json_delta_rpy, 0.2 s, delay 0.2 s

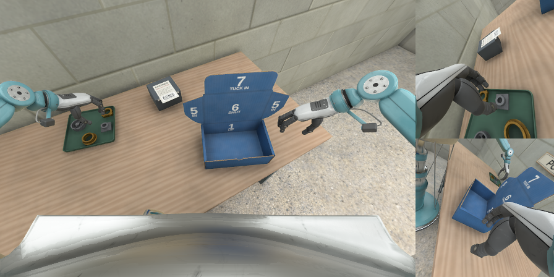R 424 -294 123, 0 2 -100, 17 98 2, 60, tips 15 10 124, 21 84 126, 4 85 125. L 512 438 84, 3 -2 -100, -84 55 -3, 43, tips 15 -18 124, 21 -75 125, 4 -76 125. Base. Head 0 60. Camera 119 0 594, 50 0 -87, 0 -100 0

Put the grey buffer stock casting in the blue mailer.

{"left": {"position": {"x": -0.6, "y": -1.0, "z": -10.9}, "rotation": {"roll": 0.0, "pitch": 0.1, "yaw": 7.1}, "grip": 0.45}}
